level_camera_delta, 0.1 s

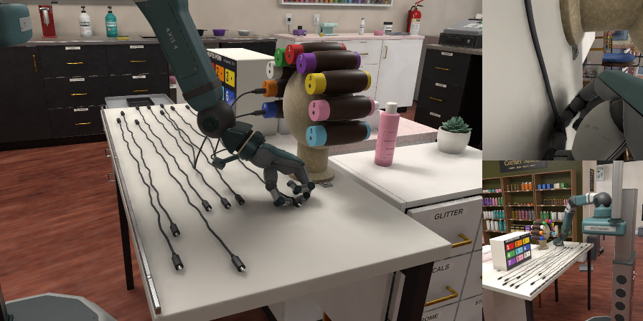R 120 369 710, 34 73 -59, 89 -5 45, 4, tips 17 30 106, 19 54 107, 7 44 74. Camera 370, 1 36 93, 100 -2 0

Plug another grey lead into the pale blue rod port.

R497505499500500501496t503523488i505480484m500500498
